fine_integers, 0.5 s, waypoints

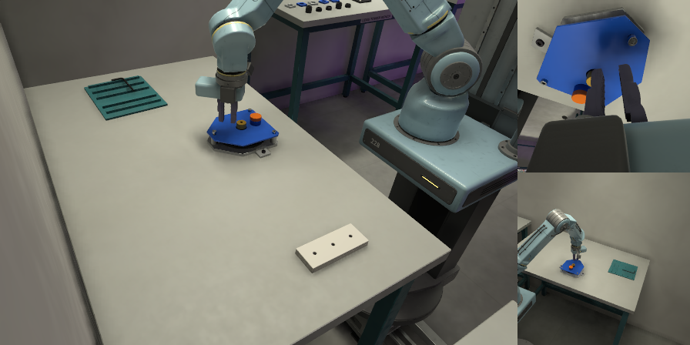R 544 -191 75, -1 0 -100, 76 -65 0, 17. Base. Camera 924 502 543, -44 -65 -62, -85 52 6
54353,-19096,7456,28496,13208,-108,1674,0,0,0

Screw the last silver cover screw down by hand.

55973,-19792,6952,20758,23527,-86,1673,1,7,1
